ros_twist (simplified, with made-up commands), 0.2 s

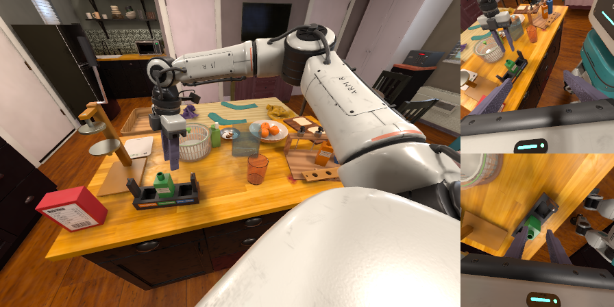R 529 -161 193, 3 19 -98, -100 9 -1, 45. L 368 136 340, 2 -75 -66, -100 0 -3, 128. Base. Head -42 40. Camera 133 -57 531, 57 -52 -64, -67 -74 0

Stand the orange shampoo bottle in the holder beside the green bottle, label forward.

right_twist: {linear: {x: -0.113, y: -0.216, z: 0.035}, angular: {x: -0.22, y: 0.01, z: 0.31}}
right_gripper: {position: 0.045}
left_twist: {linear: {x: 0.000, y: 0.000, z: 0.000}, angular: {x: 0.00, y: 0.00, z: 0.00}}
left_gripper: {position: 0.128}
cmd_vel: {linear: {x: 0.000, y: 0.000}, angular: {z: 0.00}}
head: {pan: 0.00, tilt: 0.00}
